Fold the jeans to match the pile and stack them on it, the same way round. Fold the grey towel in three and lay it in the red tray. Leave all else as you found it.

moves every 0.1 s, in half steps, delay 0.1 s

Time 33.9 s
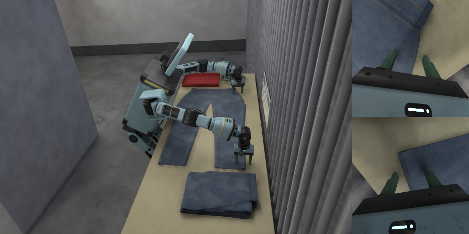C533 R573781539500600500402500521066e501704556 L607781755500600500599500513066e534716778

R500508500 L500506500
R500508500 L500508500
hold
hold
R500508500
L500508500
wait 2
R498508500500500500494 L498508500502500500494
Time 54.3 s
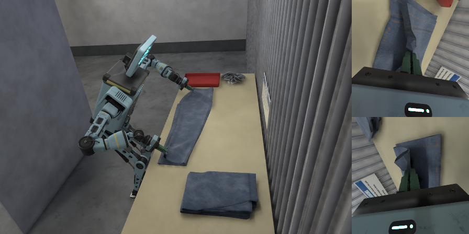C533 R457772563577562484440579513004e341735550 L510772772577562483561422487004e413710829

R491502496 L491502508502498498500
R488502492 L489502508
R488504492 L488502511
R488504492 L488502513
R492502491 L490502510e484504503
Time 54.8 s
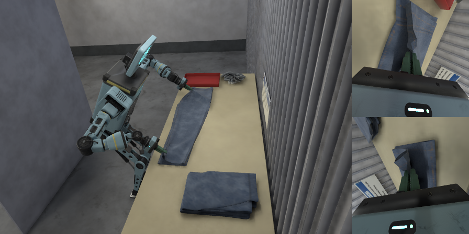C533 R455773561577562483440578513004e338736552 L507773774577561483560421487004e410710830

R493502493 L493502507
L497500507
L499498506
hold
hold
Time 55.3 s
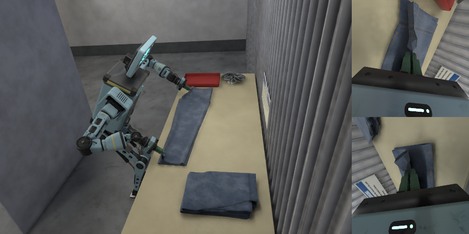C533 R454773561577562484440579513004e336737553 L506773775577561483560421487004e408710830

hold
hold
hold
hold
hold
